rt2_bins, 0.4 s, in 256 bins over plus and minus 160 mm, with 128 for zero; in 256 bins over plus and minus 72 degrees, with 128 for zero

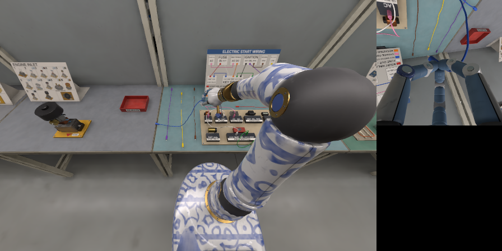R 522 66 279, 52 46 -72, 10 81 58, 1, tips 0 -10 145, 10 0 143, -5 4 142. Base. Head 0 55. Camera 12 151 771, 57 0 -82, 0 -100 0

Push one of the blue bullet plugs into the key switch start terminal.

0 96 59 80 131 147 114 255 128 128 128 128 128 128 128 128 128 128 128 128 128 128
